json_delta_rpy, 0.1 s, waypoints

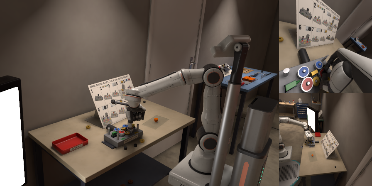R 506 118 72, 1 1 -100, 49 -87 0, 3, tips 25 48 155, 26 81 157, 9 64 89, -14 61 80, -31 60 72. Base. Camera -326 1218 794, 55 -77 -34, -80 -60 6

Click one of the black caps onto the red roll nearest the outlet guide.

{"arm": {"position": {"x": -0.2, "y": 0.3, "z": 1.9}, "rotation": {"roll": -0.1, "pitch": 0.6, "yaw": -0.5}, "grip": 0.00, "thumb": {"thumb_x": 1.3, "thumb_y": 9.2, "thumb_z": -3.3}, "index": {"index_x": 1.5, "index_y": -9.1, "index_z": -4.3}, "middle": {"middle_x": 0.0, "middle_y": -0.1, "middle_z": 0.2}, "ring": {"ring_x": -0.1, "ring_y": 0.4, "ring_z": -0.2}, "little": {"little_x": 1.1, "little_y": -0.7, "little_z": 0.5}}, "base": {"forward": 0.3, "left": -0.5, "turn_left": 0.0}}
